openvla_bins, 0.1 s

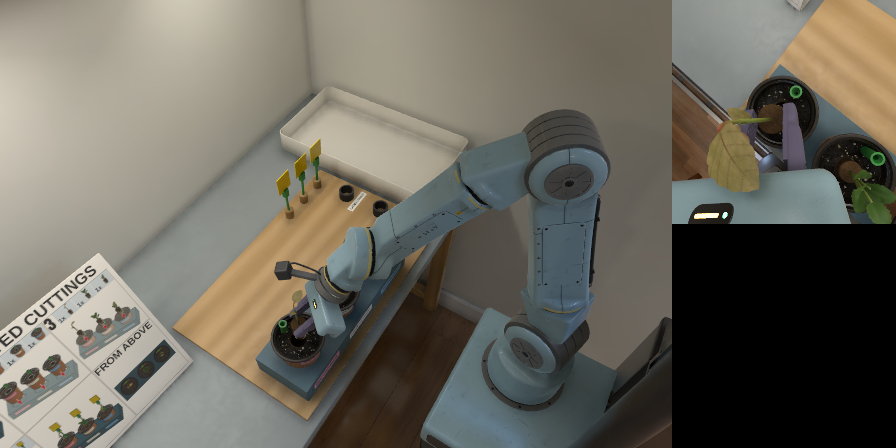R -70 165 933, -63 61 48, -27 -75 60, 28. Base. Camera 1797, -4 -62 -78

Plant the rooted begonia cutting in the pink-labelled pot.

127 129 129 128 128 128 83 128 128 128
